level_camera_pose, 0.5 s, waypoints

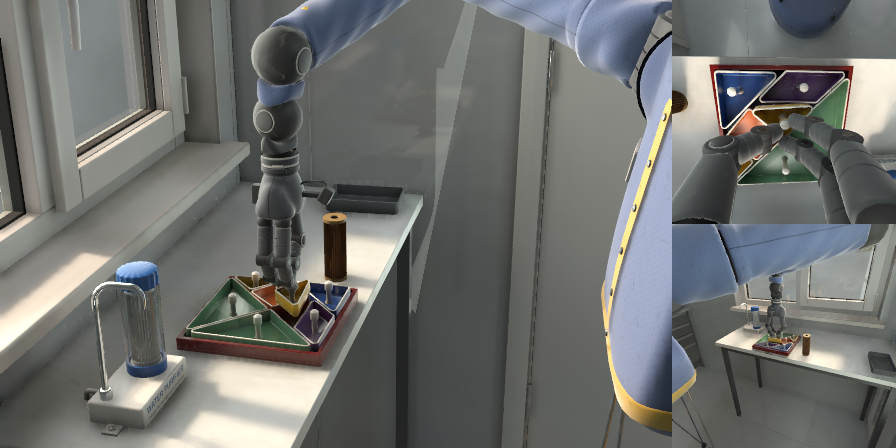R -93 655 1405, 1 100 -6, -32 -5 -95, 0, tips 0 -13 176, 15 14 179, -15 4 175. Base. Camera 746, -1 37 93, 100 2 0
R477664601501600494468495405000t500500500i500500500m500500500 B500500500

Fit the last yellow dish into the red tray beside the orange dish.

R476666602501600492463494407000t500508497i500489496
